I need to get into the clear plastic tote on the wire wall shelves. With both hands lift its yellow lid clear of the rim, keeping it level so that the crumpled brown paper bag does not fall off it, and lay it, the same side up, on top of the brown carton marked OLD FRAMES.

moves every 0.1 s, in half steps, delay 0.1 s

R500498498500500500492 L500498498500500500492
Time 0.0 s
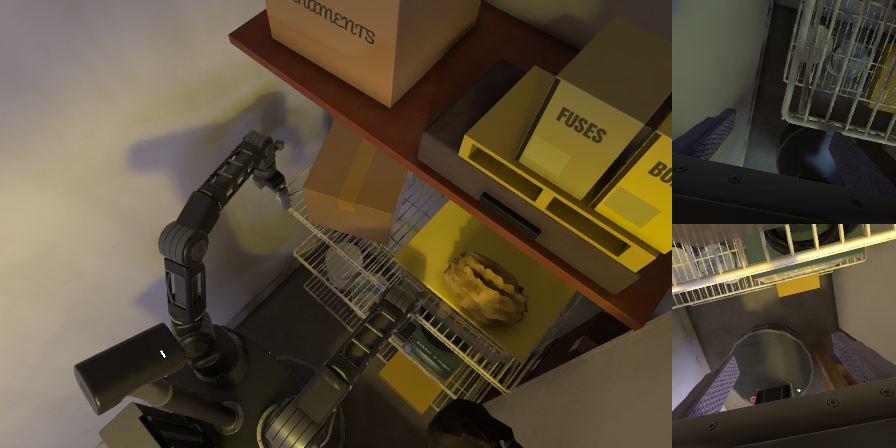C562 R522816331500600500572500431110e469734266 L435816444500600500572500431110e397743368

R506498495506504499500 L504492483506504499500
R517498494516512500484 L510484459516512500484
R525500491524516502500e509502453 L518476440524518502500
R529500489528520501500e474496479 L525472433528520501500
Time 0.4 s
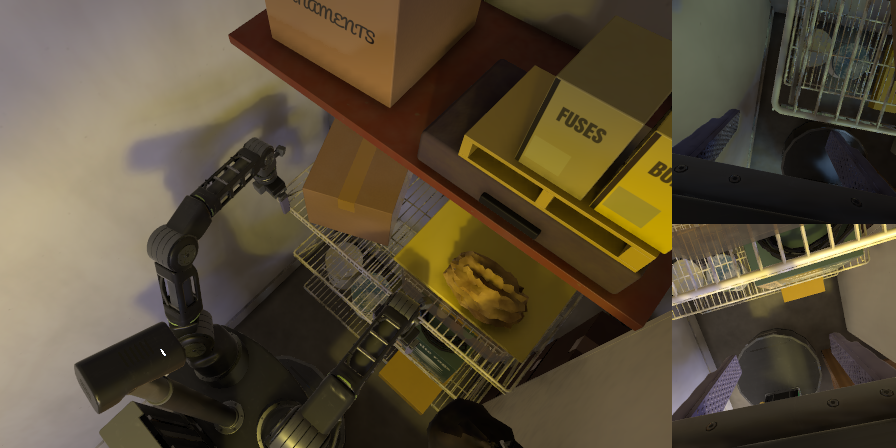C562 R525816330500600508568506427100e472735261 L437814438500600508568506427098e392741364

R533496491530522499490 L530472437530520501492
R535492488532522499500e452496503 L532470438530522501500
R537492486532522499492e453496513 L538468438530522501492
R539490484532522499500e460496518 L540468440532522501500
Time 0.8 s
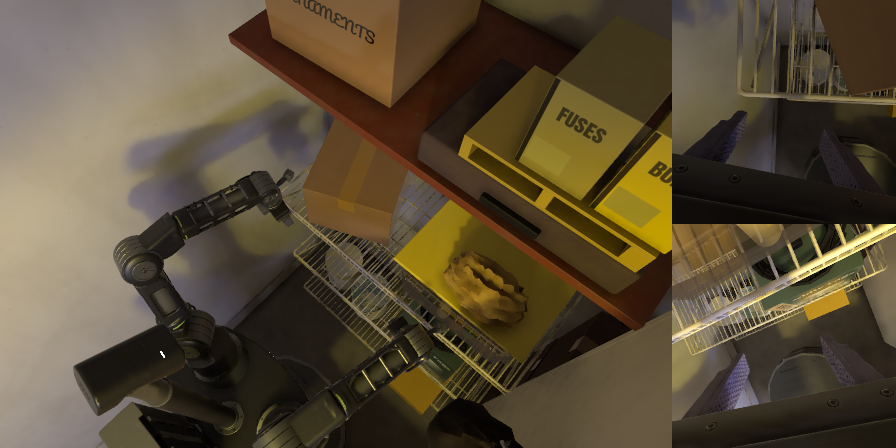C562 R533815328503594533554526420078e462734260 L445807422503594534554527420078e371738355

R539486484532522499492e468498517 L542470443532522501492
R536484482532522501500e476500517 L545470447530522501500
R536482480532522501492e482500518 L549468449530522501492
R536480478532524501500e486500518 L551468450530522501500
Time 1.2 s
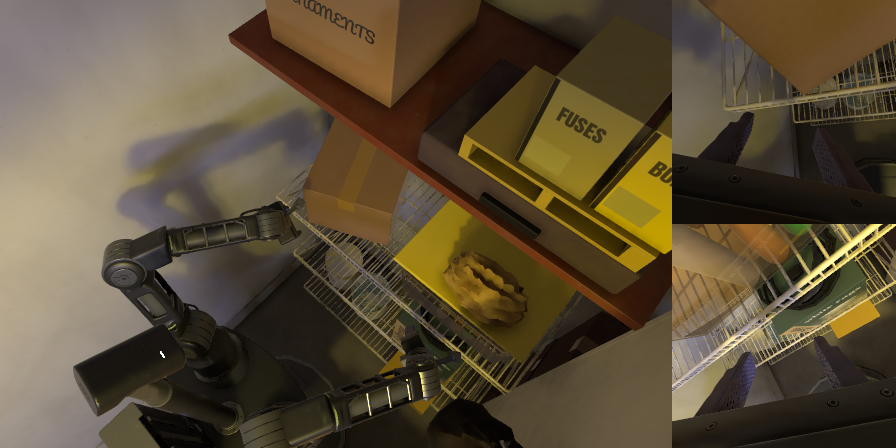C562 R541813325510585552542544420066e457733263 L454801412509585552542544421066e367739354

R534476478532524501492e490500517 L553468450530522501492
R534472476532522499500e494502521 L555468452530522501500
R534470476530522499496e498502522 L558466454530524501495
R532466477530522501500e502502524 L558466454530524501500
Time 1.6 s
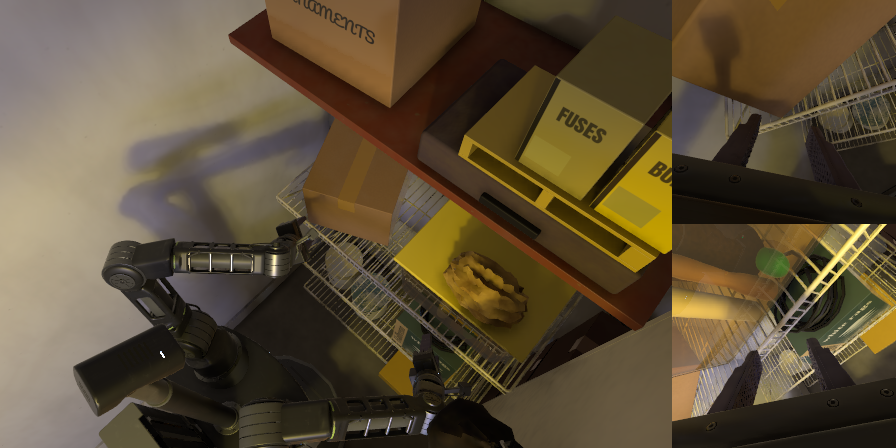C562 R549807319520570568529562427051e455733267 L466794402519571568528563427051e369738352

R532464475532522501500e506502523 L558466456532522499500
R533462472532522501500e509504525 L560466456532522499500
R533460472532522501500e512502515 L560466456532522501500
R535456472532522499500 L560466456530522501500
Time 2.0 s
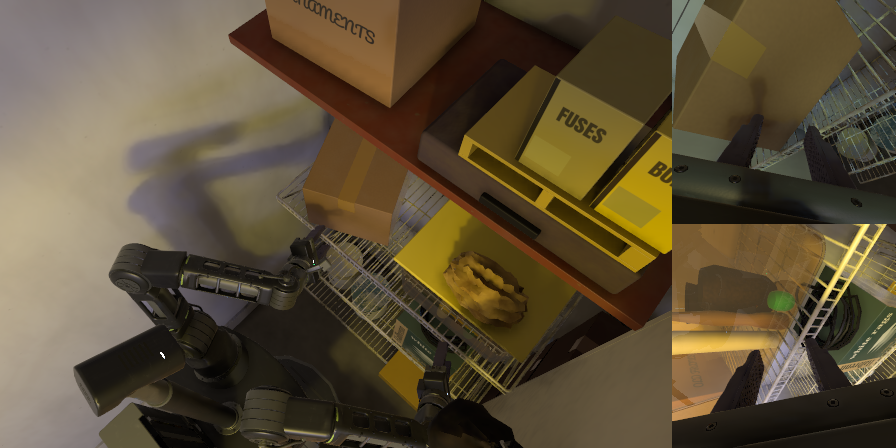C562 R557799314532553578516579440050e456734272 L480787392531553579517579441050e375736350

R537454470532522499500 L560466454530524501500
R535454470532522501500 L560464456532524501500
R537452470532522501500e512500497 L560466454532522499500
R541448468532522501500e515500505 L560466454532522499500
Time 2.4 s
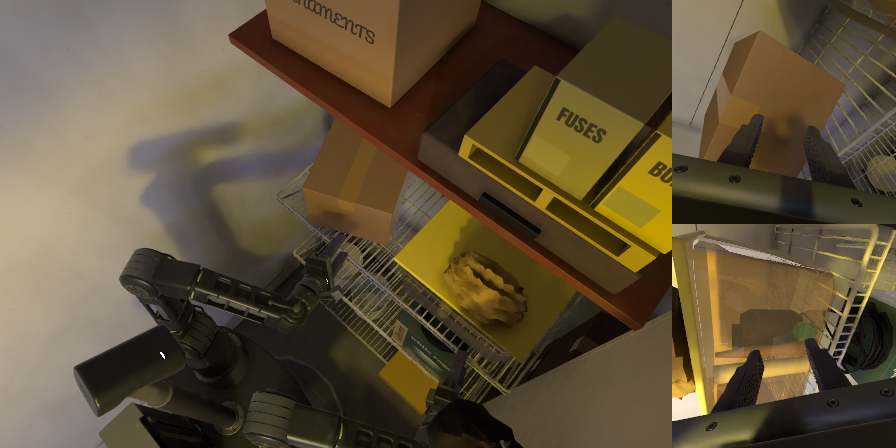C562 R565789307546533582508591459050e458734271 L493779382545533583507591459050e383735346

R547444467532522501500e516500500 L559464452532524501500
R549442467532522501500e515500492 L557464450532524501500
R553442466532522501500e517500488 L553466448530522501500
R555442466530522501500e520502496 L551468449528522499500
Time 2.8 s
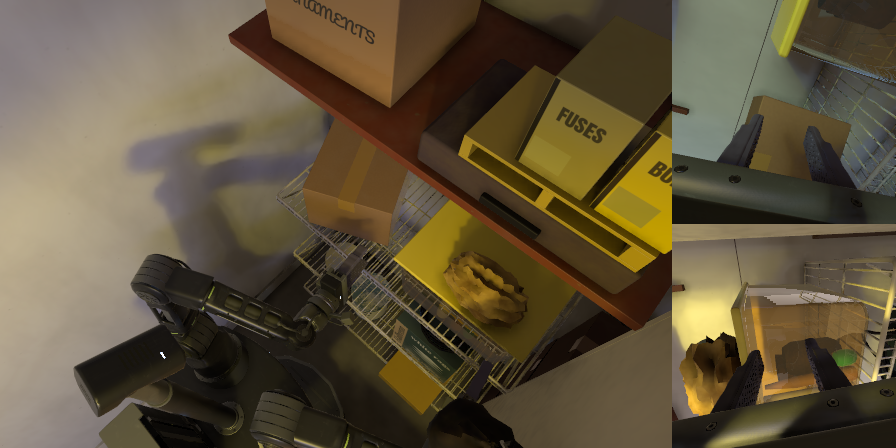C562 R576777300559514579502598482050e461734270 L507772371559514580501598482050e390734342

R549448469526518499500e520502502 L544474455526518499500
R540458476520514500500 L531480467520514500500
R525472485512508501500 L516486480512510499500
R508486495 L503492492
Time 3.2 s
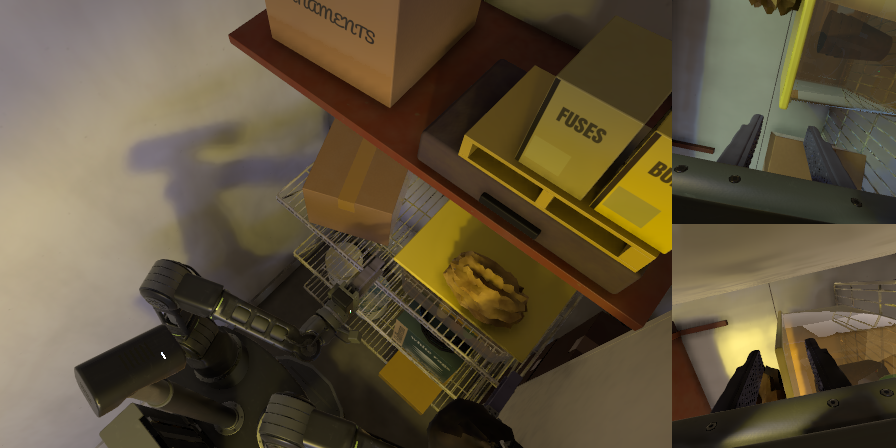C562 R587767293569501573499600500050e466734269 L516767361569500573500600500050e396734339

hold
R498498500500502498500 L496498500500500500500
hold
hold
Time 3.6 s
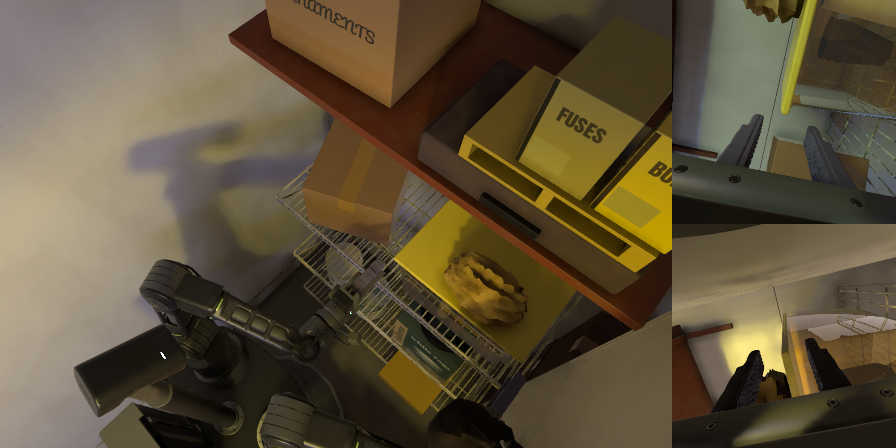C562 R587767293569500572500600500050e466734269 L516766361569500572500600500050e395734339

L498500502
R496498500
R494496501
L496498500
hold
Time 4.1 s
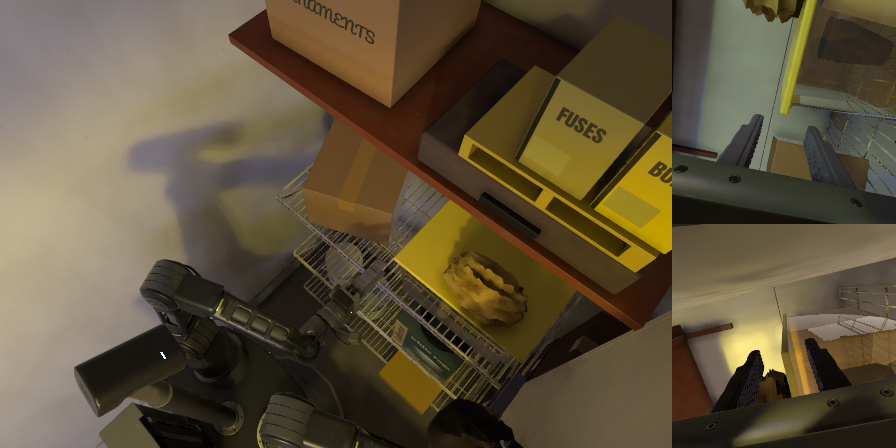C562 R587766293569500572500600500050e466734269 L516767361569500572500600500050e396734339

hold
hold
hold
R496496502e496512502 L496496500e494512501
Re493522507 Le490522503
